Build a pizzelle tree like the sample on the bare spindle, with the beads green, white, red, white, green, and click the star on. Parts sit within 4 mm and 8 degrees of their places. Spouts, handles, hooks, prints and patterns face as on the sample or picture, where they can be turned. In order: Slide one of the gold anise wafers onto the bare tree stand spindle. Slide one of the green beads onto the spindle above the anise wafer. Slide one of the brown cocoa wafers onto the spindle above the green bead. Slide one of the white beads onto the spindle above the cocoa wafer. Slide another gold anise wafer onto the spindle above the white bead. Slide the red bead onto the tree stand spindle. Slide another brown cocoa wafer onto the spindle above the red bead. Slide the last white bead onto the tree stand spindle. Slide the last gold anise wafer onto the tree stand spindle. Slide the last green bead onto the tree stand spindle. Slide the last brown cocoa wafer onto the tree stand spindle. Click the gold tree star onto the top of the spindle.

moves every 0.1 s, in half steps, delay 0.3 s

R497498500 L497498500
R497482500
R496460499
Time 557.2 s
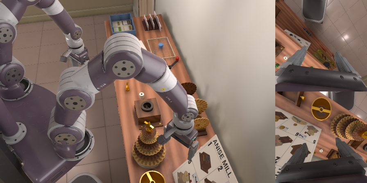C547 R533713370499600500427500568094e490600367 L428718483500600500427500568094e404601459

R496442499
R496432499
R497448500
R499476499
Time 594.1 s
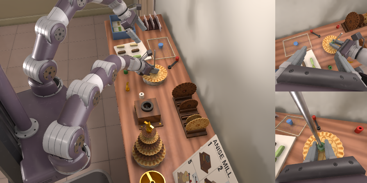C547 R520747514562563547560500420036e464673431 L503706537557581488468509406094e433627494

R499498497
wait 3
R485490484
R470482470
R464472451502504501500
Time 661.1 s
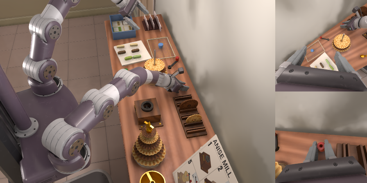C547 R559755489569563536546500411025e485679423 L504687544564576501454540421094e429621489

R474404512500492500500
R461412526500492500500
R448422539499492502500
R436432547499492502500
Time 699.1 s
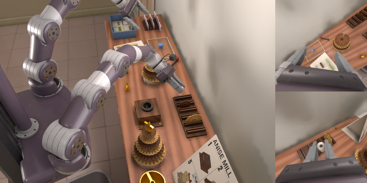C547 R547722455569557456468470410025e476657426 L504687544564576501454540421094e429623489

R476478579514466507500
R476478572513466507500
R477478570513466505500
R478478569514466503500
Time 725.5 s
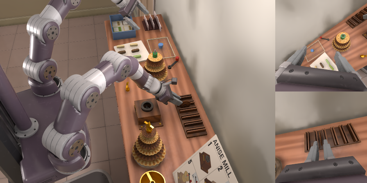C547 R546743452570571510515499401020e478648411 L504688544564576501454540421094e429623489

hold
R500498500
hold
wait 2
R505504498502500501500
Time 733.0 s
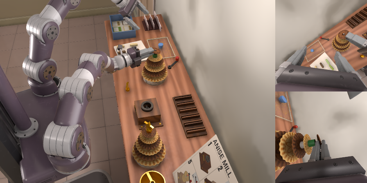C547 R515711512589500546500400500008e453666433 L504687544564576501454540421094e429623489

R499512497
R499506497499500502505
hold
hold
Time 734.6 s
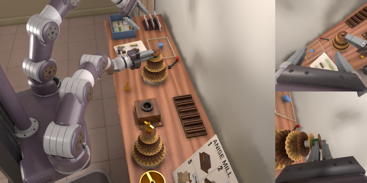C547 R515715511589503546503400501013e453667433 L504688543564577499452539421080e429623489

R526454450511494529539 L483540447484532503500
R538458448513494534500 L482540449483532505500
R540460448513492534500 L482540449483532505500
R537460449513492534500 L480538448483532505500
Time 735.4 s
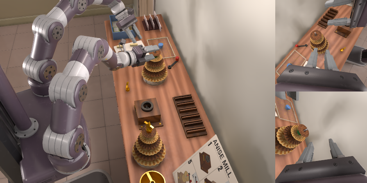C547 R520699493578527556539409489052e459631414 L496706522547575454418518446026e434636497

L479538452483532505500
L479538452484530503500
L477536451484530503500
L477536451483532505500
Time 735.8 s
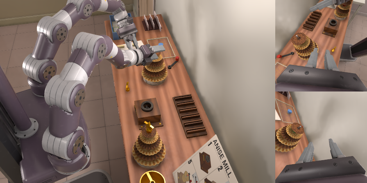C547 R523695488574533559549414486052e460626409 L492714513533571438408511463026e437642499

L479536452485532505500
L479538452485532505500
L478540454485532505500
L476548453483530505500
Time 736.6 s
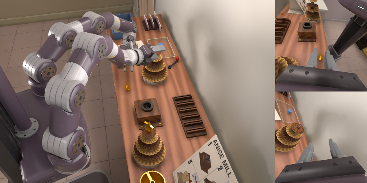C547 R523695488574533559550414487052e460626409 L483732494493554416400500508026e448663500

hold
hold
hold
L499510496501496498500
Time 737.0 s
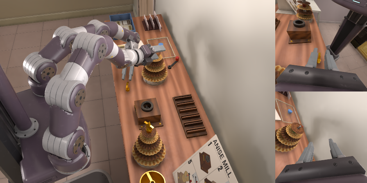C547 R523695488574533559550414487052e460626409 L481741489485550415402499518026e451672499

L501524492501494498500
L500538489501494498500
L500542489
L499534491500498500500
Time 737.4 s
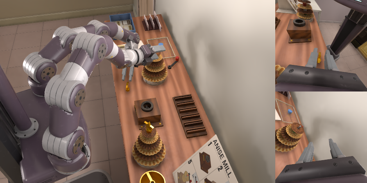C547 R523695488574533559550414487052e460626409 L481743489487550414401500515026e451673499

L498520493
L499508496
hold
L499498497
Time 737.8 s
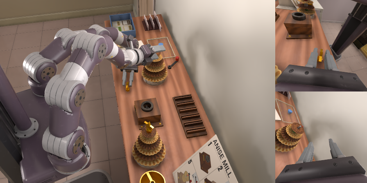C547 R523695488574533559550414487052e460626409 L481750487488550414401500514026e451678499

hold
hold
L497498497
L497498497500500500474
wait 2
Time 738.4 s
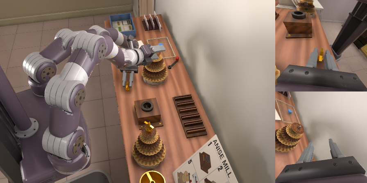C547 R523695488574533559550414487052e460626409 L481751487488550414401500514026e451679499

hold
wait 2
L499480497
L499460497500496500500
L501436498502486501500
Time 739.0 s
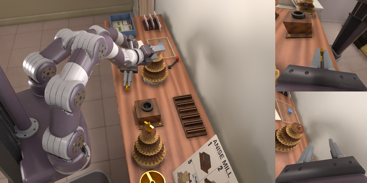C547 R523695488574533559550414487052e460626409 L481751487488550414401500514011e451679499

L503418497500476500500
L507414498500470500500
L508416501500468500500
L512420502500468500500
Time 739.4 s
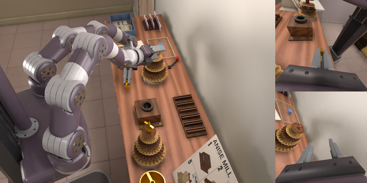C547 R523695488574533559550414487052e460626409 L481744487493550414400500509011e449670499

L517422506498466499500
L522426510498466499500
L527430514500466500500
L537440522500466500500
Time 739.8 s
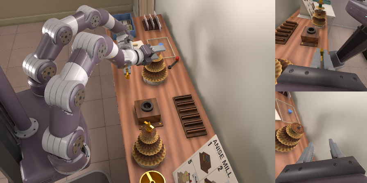C547 R523695488574533559550414487052e460626409 L484724488516551415402500482011e441647497

L549448530498466499500
L559452538500464500500
L562456541500464500500
L562456541501466498500
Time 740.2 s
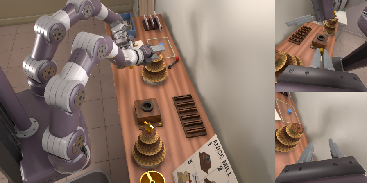C547 R523695488574533559550414487052e460626409 L490712491534551421408500460011e437639495

L559458538501466498500
L547466529501472498500
L529476519500482500500
L514486509502492501500
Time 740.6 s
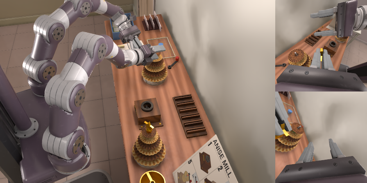C547 R523695488574533559550414487052e460626409 L503702500553550432421500438011e436636494

hold
hold
hold
hold
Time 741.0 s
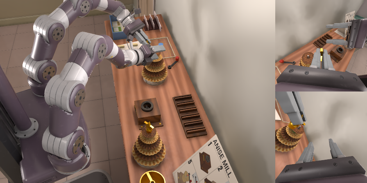C547 R523695488574533559550414487052e460626409 L510697505563550440431500427011e436634493

L523506508
L544512520
L551518524
L545518522
L526520511
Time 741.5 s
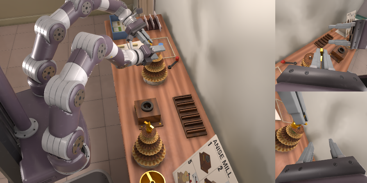C547 R523695488574533559549414487052e460626409 L513698507562551440431500428011e438635494

L506518500
L499510497
hold
hold
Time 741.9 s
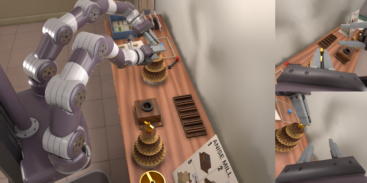C547 R523696489574533559550414487052e460626409 L521702511562550440431500428011e443645498

L499498497
L497500497
L497510497
L499520496
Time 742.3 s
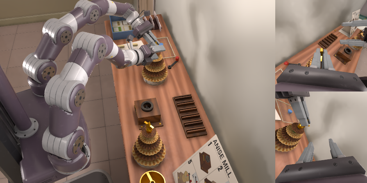C547 R523695488574533559550414487052e460626409 L521703511563550441431500427011e444646498

L499520496
L499520497
hold
L499518496
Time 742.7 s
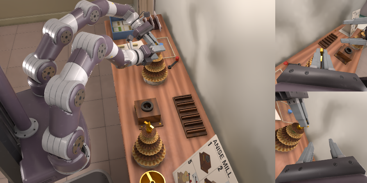C547 R523695488574533559549414487052e460626409 L521705511563550441431501427011e444647498

hold
hold
hold
L501498498499500502500
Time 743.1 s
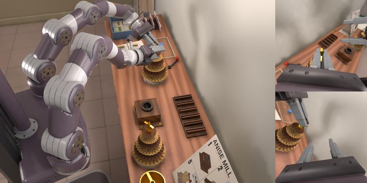C547 R523695488574533559549414486052e461627409 L521705511564549441431501427011e444648499

L499496496
L499496496501500503500
hold
hold
R498496495
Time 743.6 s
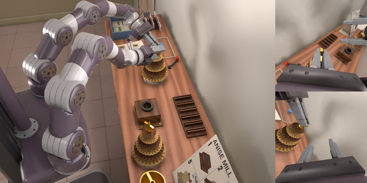C547 R523696489574533559550414487052e461627409 L521705511563549440431501427011e444648499

hold
hold
L497496497502500501529
hold
hold
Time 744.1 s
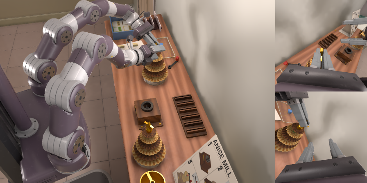C547 R523695488574533559550414487052e460626409 L521705511563550441431501427011e444647498

hold
L498498499
L489486507
L478470515
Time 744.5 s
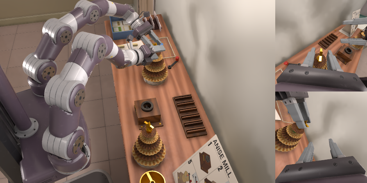C547 R523695488574533559550414487052e460626409 L521705511563550441431501427040e443647498

L465454526
L458444534
L455440537
L458442536
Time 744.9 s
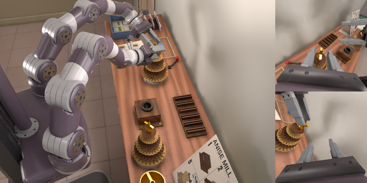C547 R523695488574533559550414487052e460626409 L519702513563550441431501427040e442645499

L467454528
L478470515
L490484505
hold
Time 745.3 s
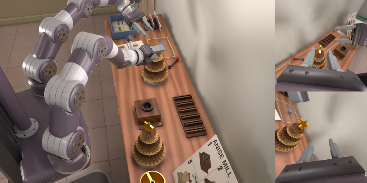C547 R523695488574533559550414487052e460626409 L510690522563550441432501427040e436641501

hold
hold
hold
hold
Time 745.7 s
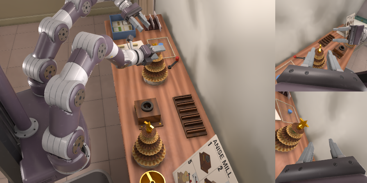C547 R523695488574533559550414487052e460626409 L507686525563550441431501427040e434640502

hold
hold
hold
hold
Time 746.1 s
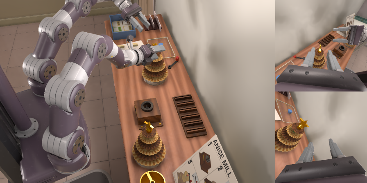C547 R523695488574533559550414487052e460626409 L507686525563550441431501427040e434640502

hold
hold
hold
hold
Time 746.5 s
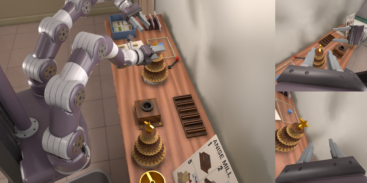C547 R523695488574533559550414487052e460626409 L507686524563550441431501427040e434640503

done
